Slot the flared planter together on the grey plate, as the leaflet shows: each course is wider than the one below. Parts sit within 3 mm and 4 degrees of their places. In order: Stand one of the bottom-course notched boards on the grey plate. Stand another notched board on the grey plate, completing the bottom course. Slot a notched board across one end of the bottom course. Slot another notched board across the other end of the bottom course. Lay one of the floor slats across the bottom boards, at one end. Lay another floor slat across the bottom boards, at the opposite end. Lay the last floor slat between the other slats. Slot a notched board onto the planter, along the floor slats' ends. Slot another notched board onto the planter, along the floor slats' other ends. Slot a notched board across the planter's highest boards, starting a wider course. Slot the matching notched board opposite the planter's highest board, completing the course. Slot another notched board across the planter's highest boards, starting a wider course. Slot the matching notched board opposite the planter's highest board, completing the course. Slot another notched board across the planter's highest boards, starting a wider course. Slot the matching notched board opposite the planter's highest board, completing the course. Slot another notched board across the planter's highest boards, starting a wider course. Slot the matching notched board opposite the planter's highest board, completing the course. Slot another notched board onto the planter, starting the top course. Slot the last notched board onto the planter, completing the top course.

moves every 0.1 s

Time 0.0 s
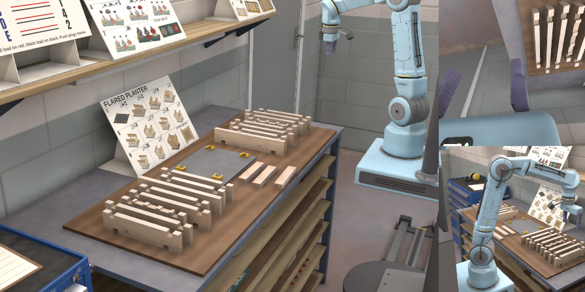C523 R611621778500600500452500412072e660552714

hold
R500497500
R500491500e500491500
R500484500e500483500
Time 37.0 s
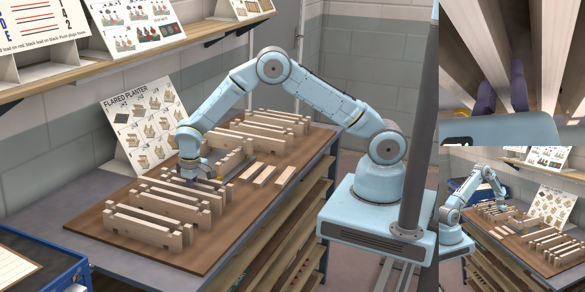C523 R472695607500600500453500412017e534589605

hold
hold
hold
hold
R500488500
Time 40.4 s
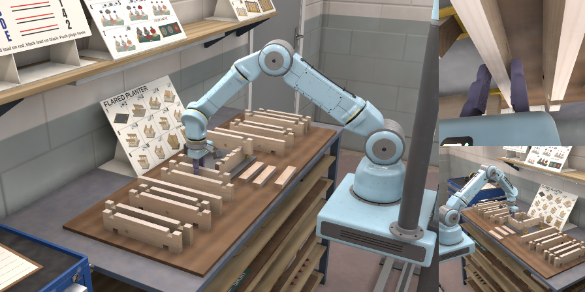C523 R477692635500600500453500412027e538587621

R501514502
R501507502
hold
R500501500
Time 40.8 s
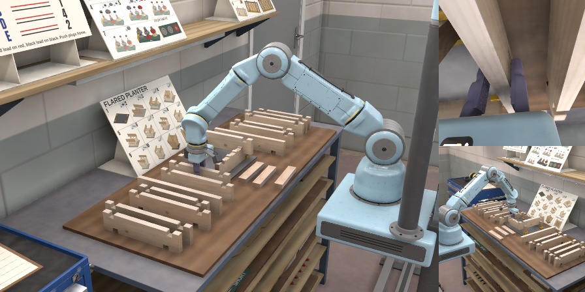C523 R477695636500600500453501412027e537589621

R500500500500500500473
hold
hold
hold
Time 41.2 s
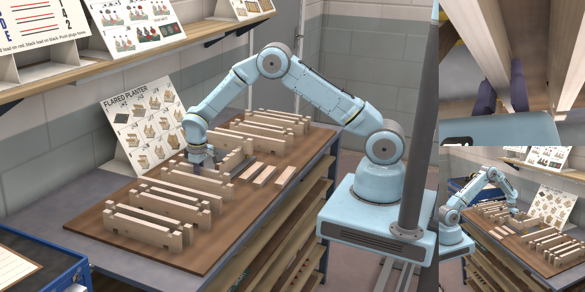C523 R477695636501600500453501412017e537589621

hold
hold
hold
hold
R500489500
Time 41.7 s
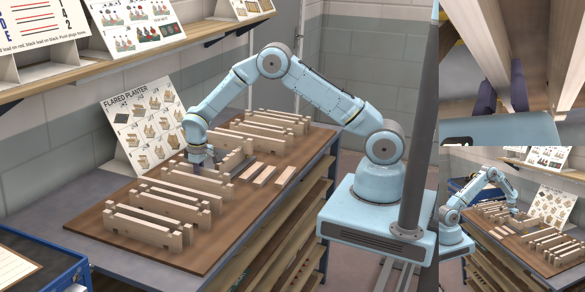C523 R477695636500600500453501412016e537589621

R500477500
R501466500
R501461502
R501460510
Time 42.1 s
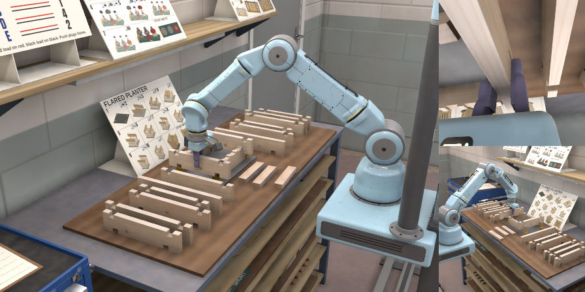C523 R477681636500600501453501412016e542582620

R503467519
R504483531499500500500
R505497537
R504508531
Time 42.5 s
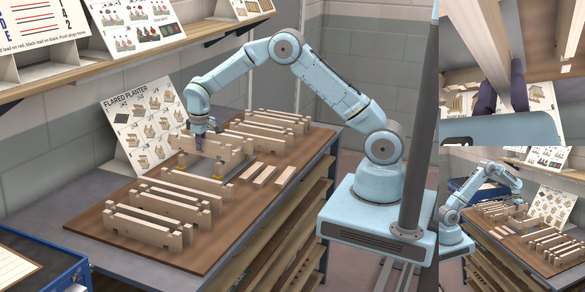C523 R479673648500600500453500412016e546580625

R503511519
R501507508
R501503503
hold
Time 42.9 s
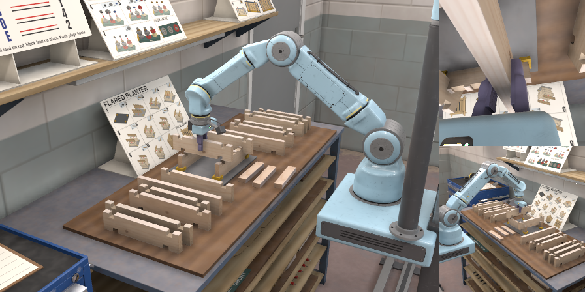C523 R479676653500600500453500412016e545582628

hold
R499503500
R499507500
R500510500
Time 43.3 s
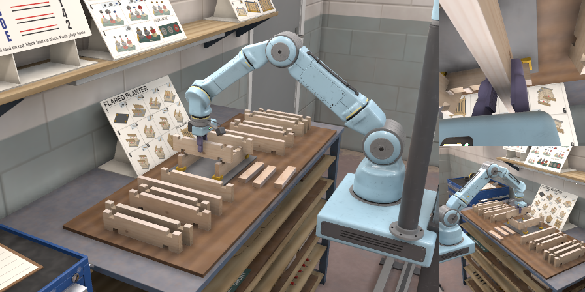C523 R479678653500600500453500412016e544582629

R500512500
R500511500
R500510500
R500509500
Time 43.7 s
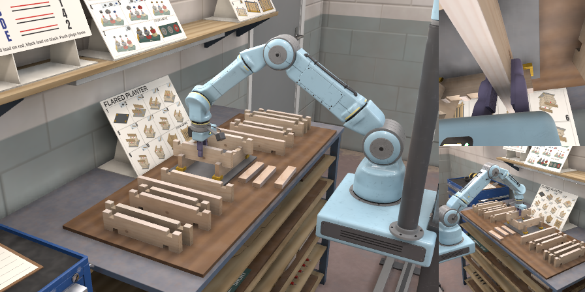C523 R479682653500600500453500412016e543585629

R500509500
R500506500
hold
hold
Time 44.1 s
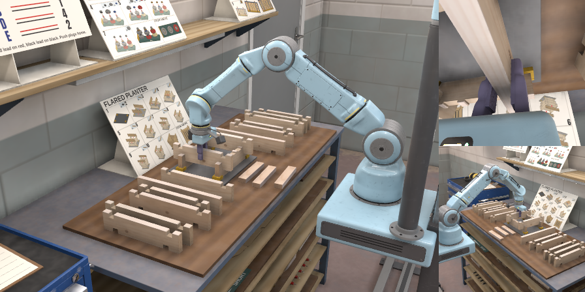C523 R479685653500600500453500412016e542586630

R500501500500500501511
hold
hold
hold
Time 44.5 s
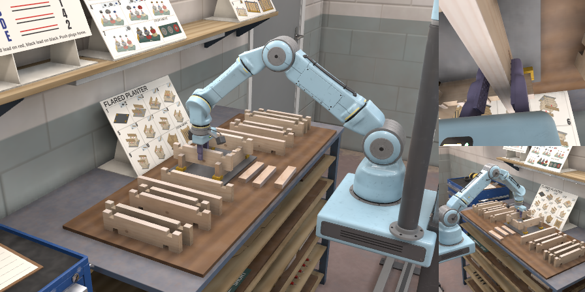C523 R479685653499600500453500412027e542586630

hold
R500496499
R499492497500499500511
R499485498501495500500
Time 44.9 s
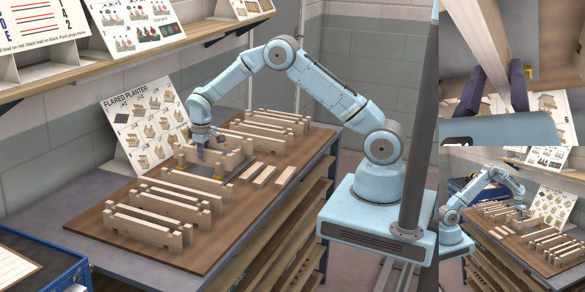C523 R479683652500600500454500411038e543585629

R499478499500490500500
R500469500500486500500
R500462500500483500500
R500459500500482500500
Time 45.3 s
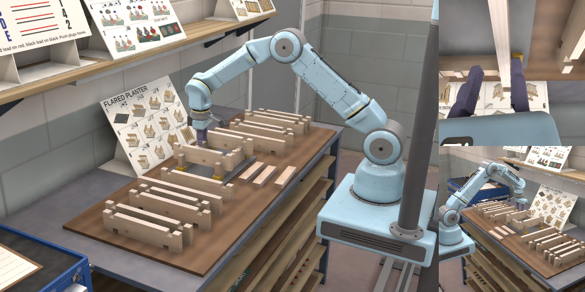C523 R479669652499600500475500403038e547579629

R501459500500481500500
R505462500500481500500
R511465499500481500500
R524481499500482499500
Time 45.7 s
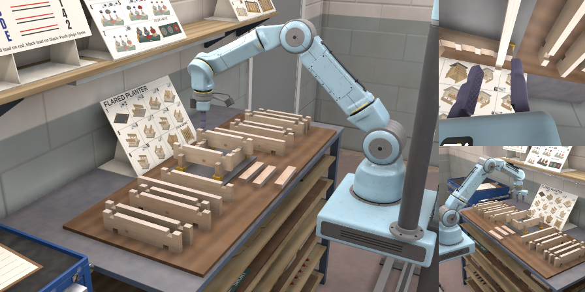C523 R482653652499600500503500400038e554572629

R534497497500481499500
R538510498500481500500
R537516498500482500500
R535520498500482500500
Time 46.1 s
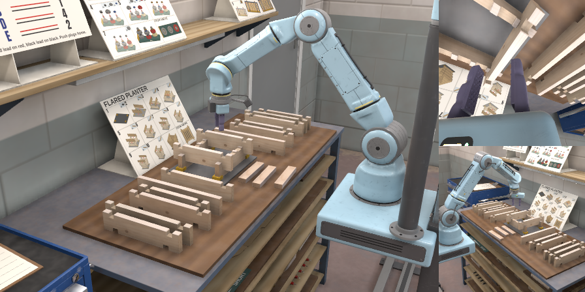C523 R498658651500600500530500405038e565564629

R535521498500481500500
R535520498500482500500
R535521498500482500500
R535521498500481500500
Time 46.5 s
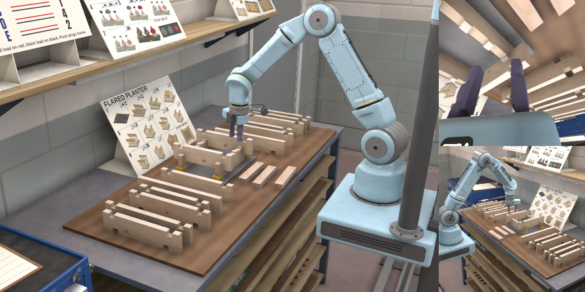C523 R514667650499600500556500417038e572561632

R534522499500481500500
R533524498500482500500
R531525498500482500500
R527529498500481500500
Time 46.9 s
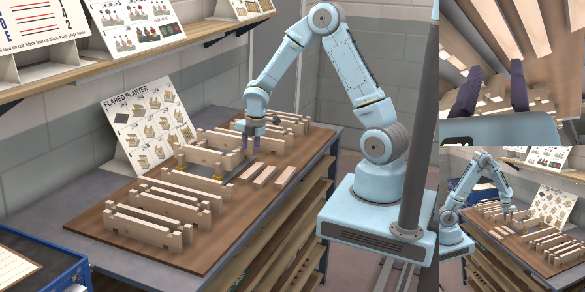C523 R527677649499600500577500436038e576560635

R523531499500482500500
R515528500500486499500
R506521500500490500500
R502512499500495500500
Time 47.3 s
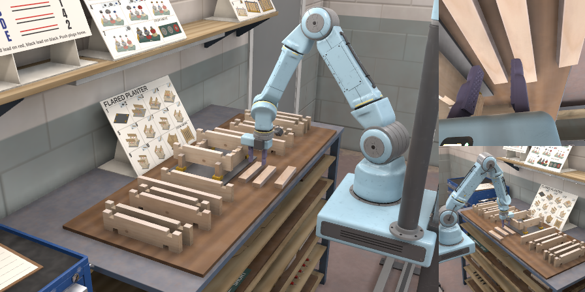C523 R533688649500600499588500452038e572565640

hold
hold
hold
R493503505
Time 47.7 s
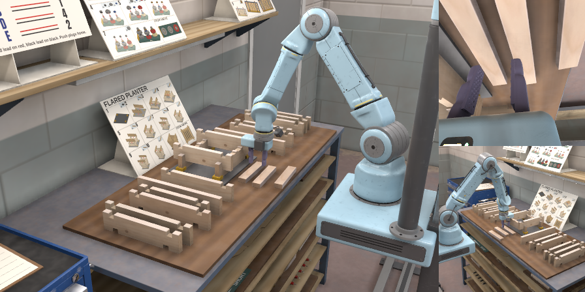C523 R533689649500600500588500452038e572565641

R486507508
R487511508
R492513505
R496513502
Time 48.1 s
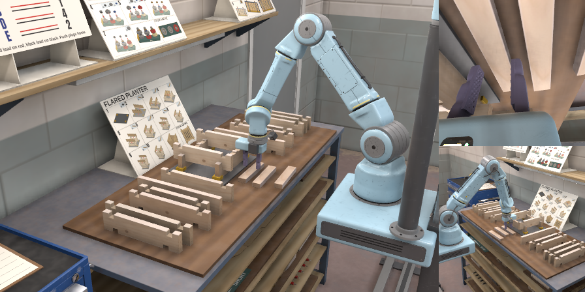C523 R528694652500600499588500452038e568570644

R498512501
R498509501
R498506501
hold
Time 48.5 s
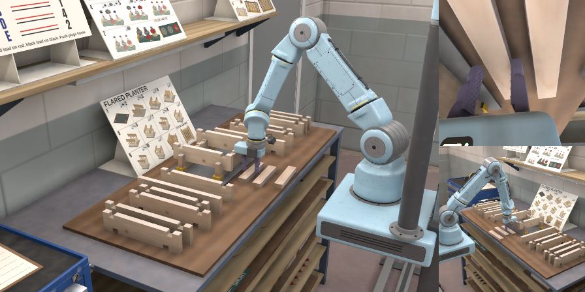C523 R527697652500600500588500452038e564573645

hold
R500500500500500500462
R500500500
hold
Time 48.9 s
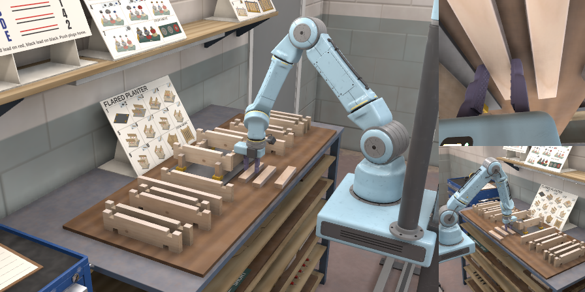C523 R527697652500600500588500452029e564573645

hold
hold
hold
hold
hold
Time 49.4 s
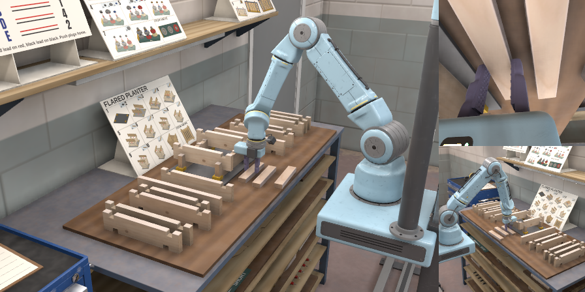C523 R527697652500600500588500452029e564573645

R500487500
R500473500
R501459500
R500453500
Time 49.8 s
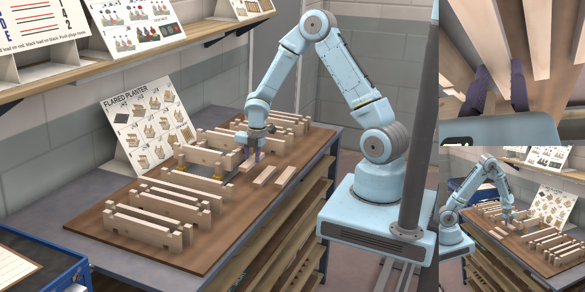C523 R527684652500600500588500452029e571567642

R500455500500505500500
R500461500500512500500
R499467500500516500500
R497470500500517500500
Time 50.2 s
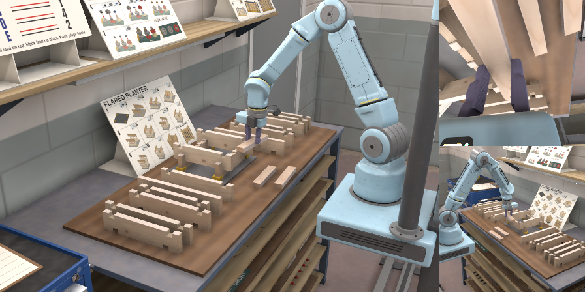C523 R527667652499600500578501437029e581558635

R494472501500517500500
R492473502499518500500
R489476502499518500500
R484478503500518499500
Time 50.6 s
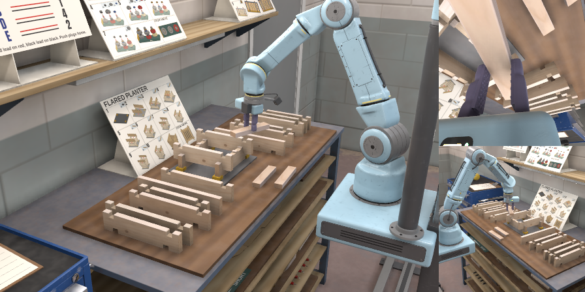C523 R523656653499600500558500419029e584555630

R479481503500518499500
R476486504500518500500
R474492505500518500500
R473496505500518500500
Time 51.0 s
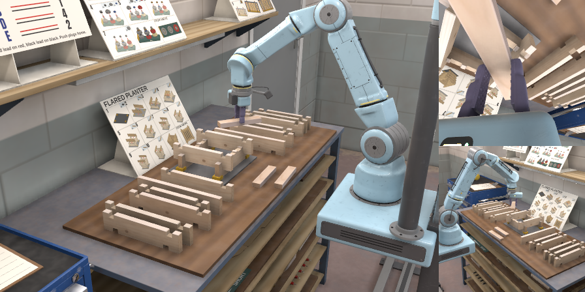C523 R512651655500600500533500406029e579556629

R472500505500518500500
R472503505500518501500
R472506505500518501500
R472507505500518500500
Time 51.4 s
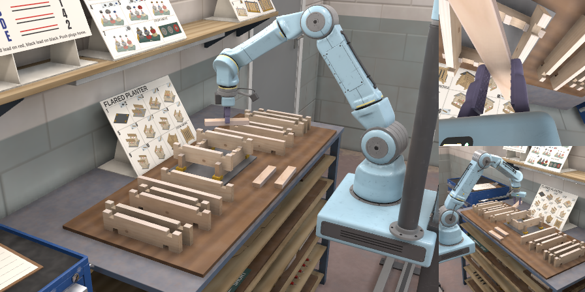C523 R500652657499600500507500400029e570562631

R473509505500518500500
R474512505500518500500
R476515504500518500500
R478518503500518500500
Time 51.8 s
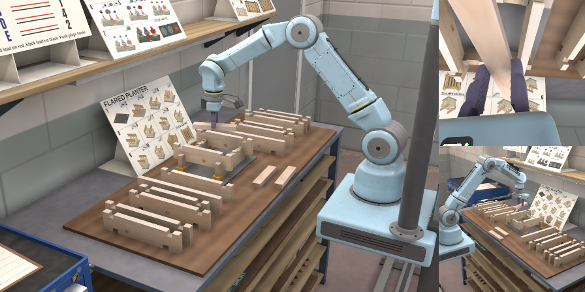C523 R489658659500600500479500402029e559569632

R482521503500517501500
R486524503500517501500
R490530503500516500500
R493535501500513500500
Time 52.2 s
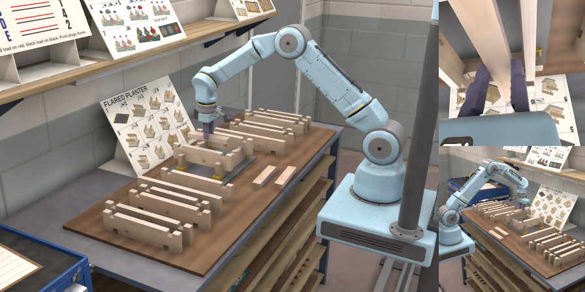C523 R484670660499600500456500410029e551577633

R496533500500507500500
R499526500
R501515501
hold
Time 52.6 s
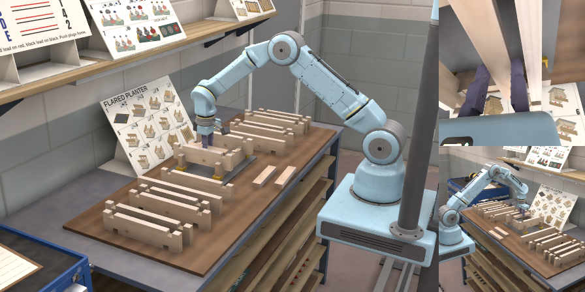C523 R483679660499600500453499412029e547582634

hold
hold
R499502498
R499503497501500500500
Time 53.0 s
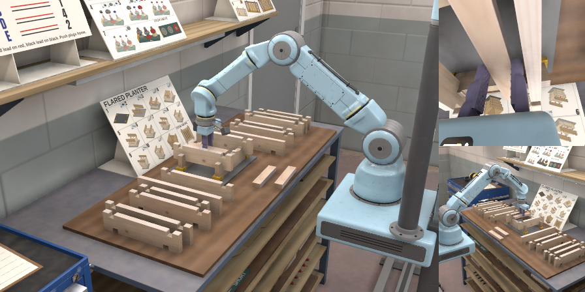C523 R483680660499600500453500412029e547582634

R499505497
R499505499
R500505500
R500504500
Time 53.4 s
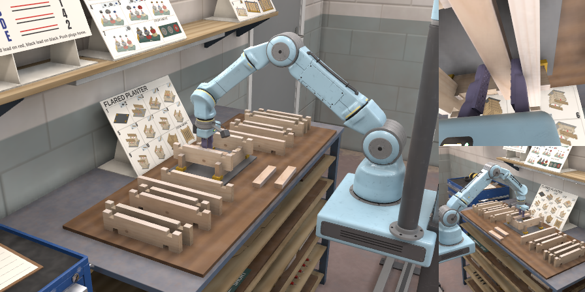C523 R483682659499600501453500412029e546583633

hold
hold
hold
R500500500500500500510
R500500500500500500505
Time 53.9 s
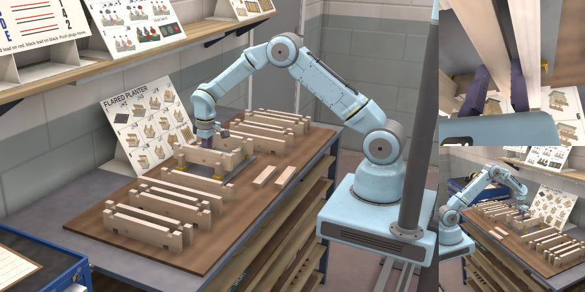C523 R483682659500600501453500412031e546584634

hold
hold
R500499500
R500497500
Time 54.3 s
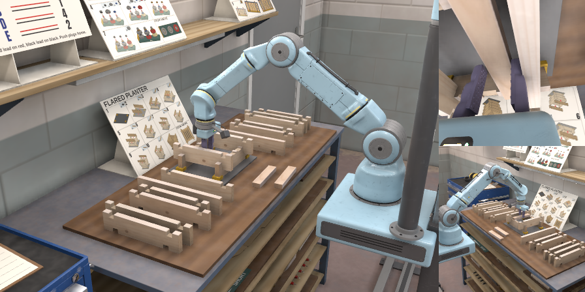C523 R483682659499600501453500412034e546583634

R500492500
R500485501
R501482501500502500504
R502484501500507500500
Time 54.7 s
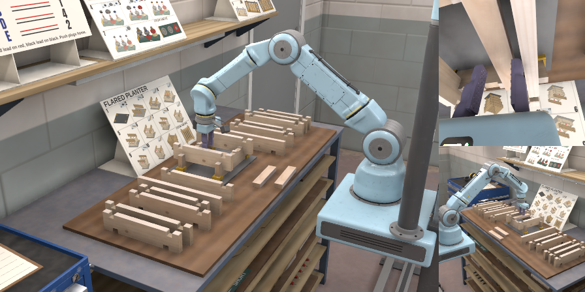C523 R483676660499600501452500412035e548581633

R504486499500512500500
R509486497500515500500
R515487497500517500500
R519493496499518500500
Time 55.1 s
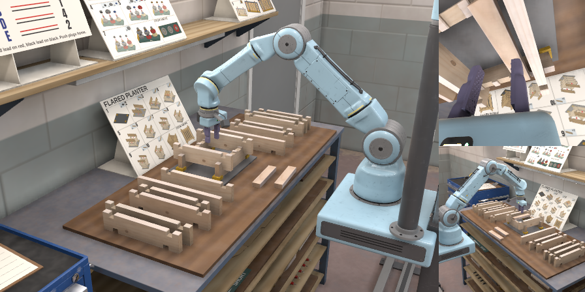C523 R487670659499600501434500425038e551576629

R520499495499519500500
R521502495500519500500
R522505495500518499500
R521507496500518499500
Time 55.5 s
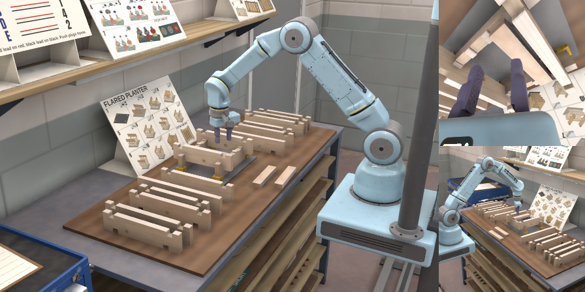C523 R496671657500600501416500446038e555571626

R520509496500518500500
R520509495500518500500
R520510495500518500500
R519510496500518500500
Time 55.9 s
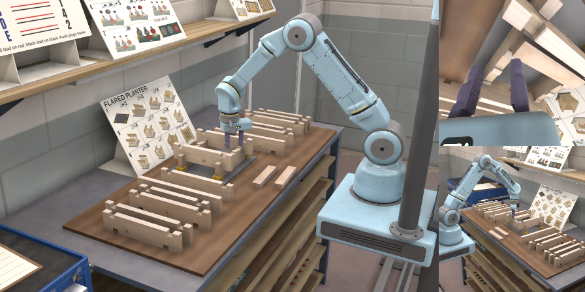C523 R505675655500600501404500471038e557568623

R519509495500518500500
R520509496500518500500e504496498
R520510496499518500500
R520510496499519499500
